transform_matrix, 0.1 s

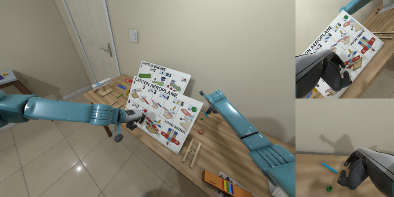R 615 -401 57, 16 5 -99, 24 -97 -1, 8, tips 17 31 106, 18 63 108, 6 44 75. L 450 68 130, 11 -10 -99, -70 70 -14, 5, tips 17 -32 106, 18 -62 108, 6 -43 74. Base. Head 3 41. Camera 160 4 570, 75 4 -66, 5 -100 0
right matrix: 0.956 0.245 0.164 0.615 0.239 -0.970 0.053 -0.401 0.172 -0.011 -0.985 0.057; gripper: 0.008; thumb: 0.017 0.031 0.106; index: 0.018 0.063 0.108; middle: 0.006 0.044 0.075
left matrix: -0.708 -0.698 0.105 0.450 -0.706 0.702 -0.095 0.068 -0.008 -0.142 -0.990 0.130; gripper: 0.005; thumb: 0.017 -0.032 0.106; index: 0.018 -0.062 0.108; middle: 0.006 -0.043 0.074
base: 0.000 0.000 0.000
head: 0.050 0.720

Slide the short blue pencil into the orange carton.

right matrix: 0.946 0.283 0.157 0.624 0.274 -0.958 0.081 -0.409 0.173 -0.033 -0.984 0.031; thumb: 0.018 0.031 0.107; index: 0.017 0.064 0.108; middle: 0.006 0.043 0.074
left matrix: -0.708 -0.698 0.105 0.451 -0.706 0.702 -0.095 0.068 -0.007 -0.141 -0.990 0.130; gripper: 0.006; middle: 0.006 -0.044 0.074
